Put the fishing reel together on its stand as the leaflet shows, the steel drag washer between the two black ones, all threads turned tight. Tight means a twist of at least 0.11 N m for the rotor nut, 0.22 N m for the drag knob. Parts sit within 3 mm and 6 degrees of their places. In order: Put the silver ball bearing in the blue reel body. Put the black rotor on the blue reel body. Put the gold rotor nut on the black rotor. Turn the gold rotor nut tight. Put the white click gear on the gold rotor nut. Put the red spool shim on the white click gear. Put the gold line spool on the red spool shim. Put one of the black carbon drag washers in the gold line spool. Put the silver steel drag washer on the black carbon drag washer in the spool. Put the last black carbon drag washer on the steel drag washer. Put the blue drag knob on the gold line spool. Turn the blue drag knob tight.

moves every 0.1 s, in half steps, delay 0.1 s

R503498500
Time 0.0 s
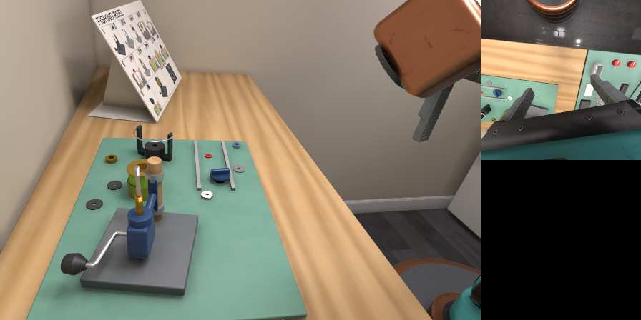C531 R565539321500600500552500414110

B505498500
B517493500
B532487500
B543482500
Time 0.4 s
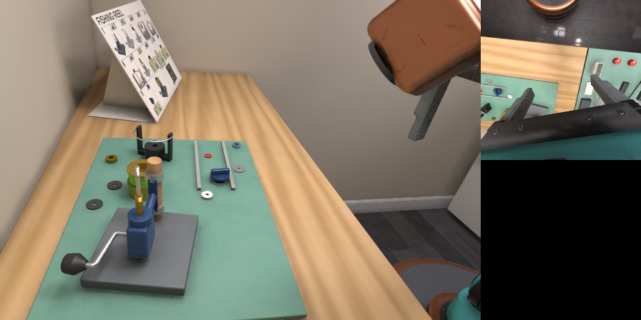C531 R562539320500600500552500414110

B546481499
B540484499
B527489500
hold
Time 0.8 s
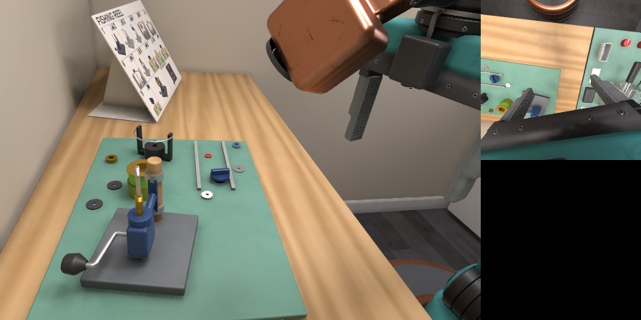C531 R542540318501600500551500414110

hold
hold
hold
hold
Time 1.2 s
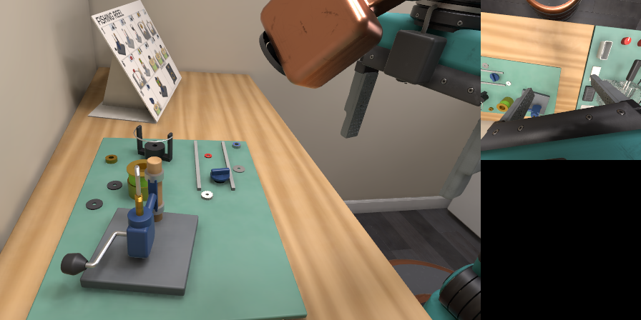C531 R542539318500600500551500414110

hold
hold
R499502514500504503497
R492508531498508504493
R482522562497514508500
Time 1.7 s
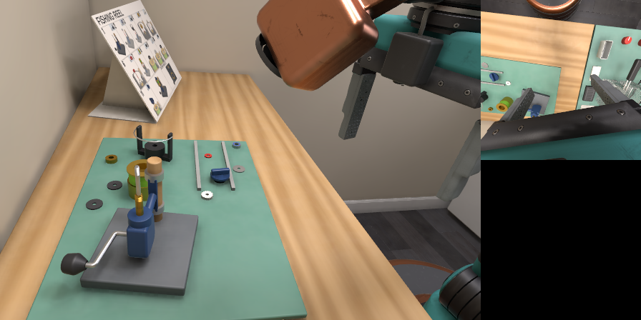C531 R541540318500600500551500414107

R473532589495518512494
R466542608494524518500
R464546618494526518493
R462548622496528520500
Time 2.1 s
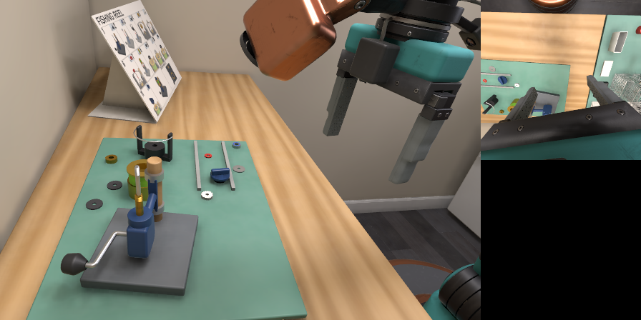C531 R537544330494600498543500410097

R462548622496528520497
R460550623497528521500
R463550623497528521493
R462548625500528521500
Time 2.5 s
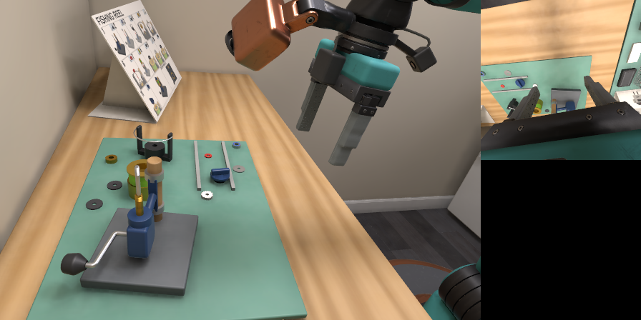C531 R531553349483599496528501404087

R462548625500528521494
R460548623500528521500
R462550622500528521493
R462548622500528521500
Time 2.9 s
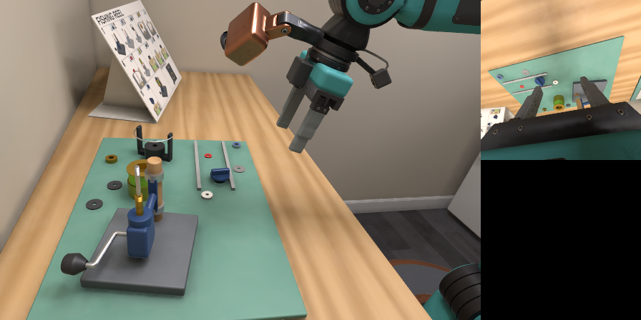C531 R523562372470596498510501401067

R463548623501530520497
R462548625501530520500
R462548625503528521493
R460550623503528521500
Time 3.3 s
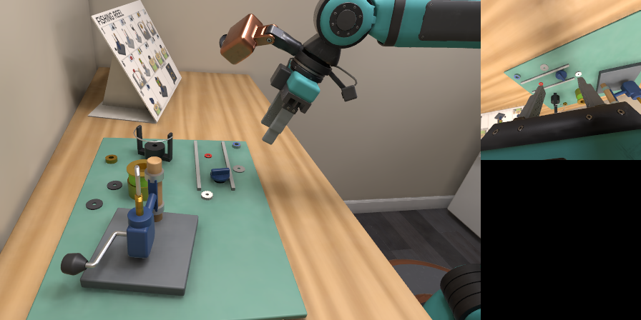C531 R517569390461592503496501400064

R462548622504528520494
R462548622504528520500
R464550621504528520490
R465554614506526519500
